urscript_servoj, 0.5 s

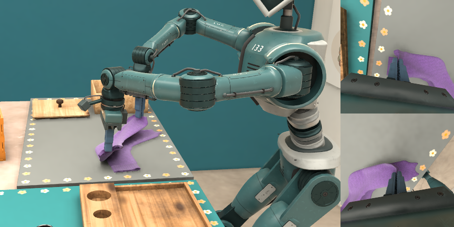R joints 106 36 -117 99 -80 68 -80, 477 -155 871, 3 3 -100, -66 -75 -5, 2. L joints 89 34 -94 81 -92 80 -119, 553 170 871, 8 -3 -100, 23 -97 5, 3. Torso joints 336. Base. Camera 411 1560 1412, -2 -95 -30, -100 1 4
servoj([1.8470, 0.6203, -2.0458, 1.7259, -1.3952, 1.1893, -1.4023]) # right
rq_move(249) # right
servoj([1.5499, 0.5851, -1.6450, 1.4104, -1.6100, 1.4040, -2.0724]) # left
rq_move(247) # left
set_torso([0.336])
set_base([0.000, 0.000, 0.0000])

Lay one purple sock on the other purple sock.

servoj([1.7792, 0.6891, -2.1135, 1.8793, -1.5414, 1.0924, -1.3083]) # right
rq_move(255) # right
servoj([1.4586, 0.6317, -1.6819, 1.5353, -1.6441, 1.3483, -1.9644]) # left
rq_move(255) # left
set_base([0.000, 0.000, 0.0002])
